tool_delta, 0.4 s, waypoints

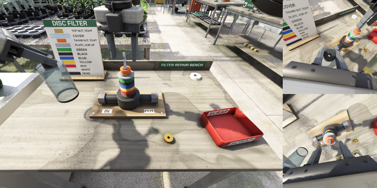R -54 162 345, 0 100 -1, 97 0 -23, 57. L -272 163 320, 49 71 50, 71 0 -70, 35. Base. Head 0 43. Camera 391, 0 69 73, 100 0 0

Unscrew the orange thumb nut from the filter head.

R500500544500500518500 L441489540500500500490 B500500500
